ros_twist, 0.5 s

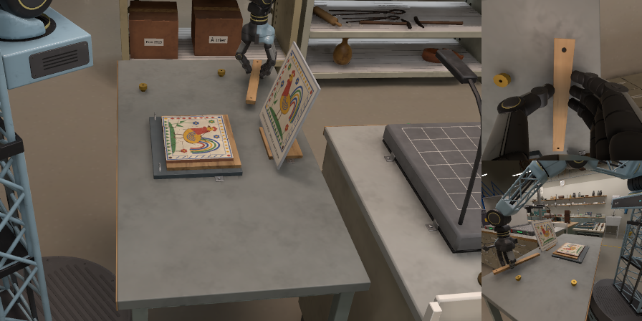R 926 103 48, 2 -2 -100, 68 -73 3, 26, tips 0 -26 175, 30 24 177, 0 24 177, -30 24 178. Base. Camera -437 -1253 1013, 57 58 -58, 75 -66 7

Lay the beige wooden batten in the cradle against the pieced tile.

twist: {linear: {x: -0.174, y: -0.030, z: 0.105}, angular: {x: -0.01, y: -0.01, z: 0.09}}
gripper: {position: 0.011}
thumb: {thumb_x: 0.000, thumb_y: -0.005, thumb_z: 0.003}
index: {index_x: 0.000, index_y: 0.002, index_z: 0.001}
middle: {middle_x: 0.000, middle_y: 0.002, middle_z: 0.001}
ring: {ring_x: 0.000, ring_y: 0.004, ring_z: 0.002}
cmd_vel: {linear: {x: 0.000, y: 0.000}, angular: {z: 0.000}}
